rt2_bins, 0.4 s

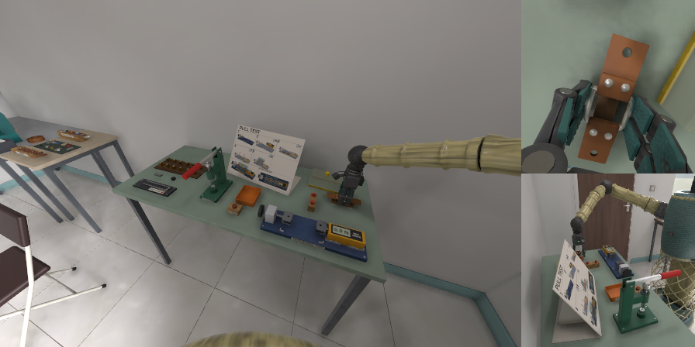R 822 -291 44, 0 0 -100, 98 -20 0, 52. Base. Camera 138 13 626, 81 13 -57, 16 -99 0

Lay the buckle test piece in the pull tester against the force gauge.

0 105 147 175 128 128 128 155 128 128 128
